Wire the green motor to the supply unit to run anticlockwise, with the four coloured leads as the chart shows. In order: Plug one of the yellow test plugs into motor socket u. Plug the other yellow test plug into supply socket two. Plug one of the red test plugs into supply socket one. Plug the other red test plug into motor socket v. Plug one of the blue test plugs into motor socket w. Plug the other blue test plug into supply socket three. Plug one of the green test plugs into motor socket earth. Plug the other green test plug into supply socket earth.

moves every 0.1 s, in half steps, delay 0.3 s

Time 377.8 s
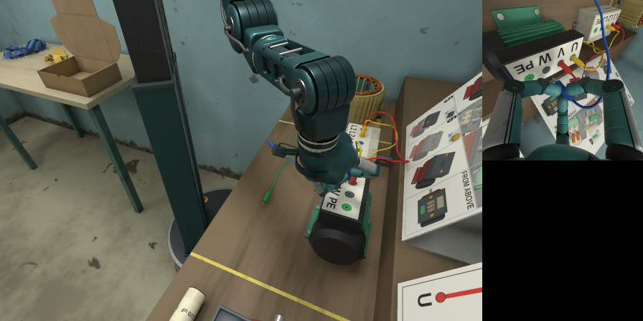C540 R551596348561571535562430534010t500488635i513507635m488507635e504538396

Ri491498494m509497493
Ri491499494m509497493
R500500500i491499494m509497493
Rt500500501i491499494m509497493
Ri491499494m509497493
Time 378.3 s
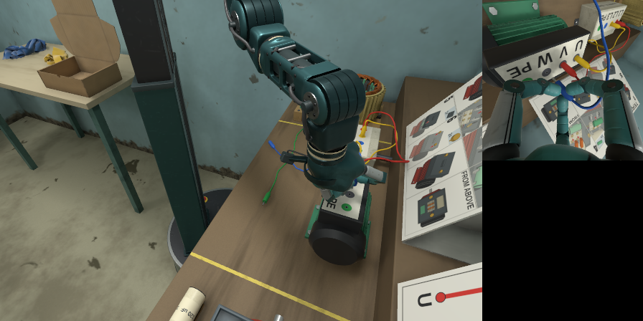C540 R553599348561571535562430534010t500488635i513507635m488507635e506536395

Ri491499494m509497493
Ri491499494m509497493
Ri491499494m509497493
Ri491499494m509497493
Ri491499495m509497493
Ri491499495m509497493
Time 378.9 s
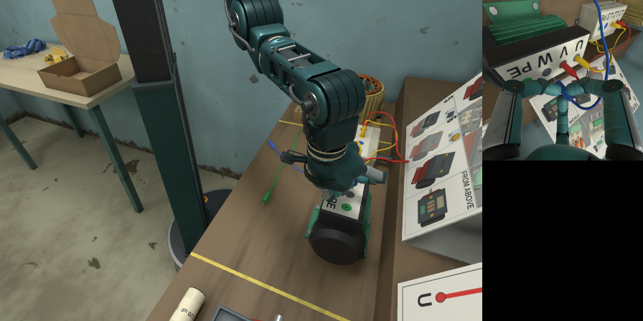C540 R553599348561571535562430534010t500488635i513507635m488507635e506536395

R498504499i491499495m509497493
R496512498498498499500i491499494m509497493
R496518498496498498500i491499494m509497493
R497518501i491499495m509497493
R497514501i491499495m509497493
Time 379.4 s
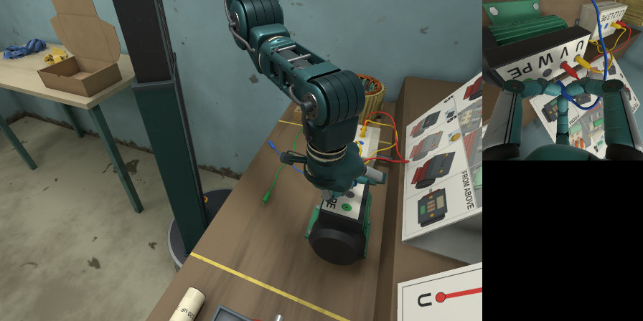C540 R553600347561571535562430535010t500488635i513507635m488507635e506536395

R500510500i491499495m509498494
R500506500496500507500i491499495m509498494
R500502500488500521500i491499495m509498493
R500502500482500531500i491499495m509498493
R500502500480500537500t500503497i494496496m506497496
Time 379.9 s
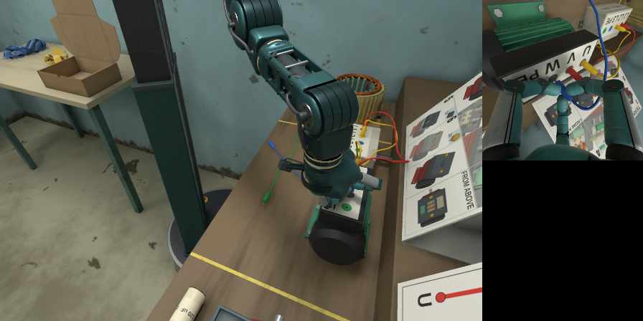C540 R553604347561571534562430536011t500488635i513507635m488507635e506536395

R500502500483500530500
R499506502492500516500
Rt500500499
hold
R500500500500500500500 B500500500
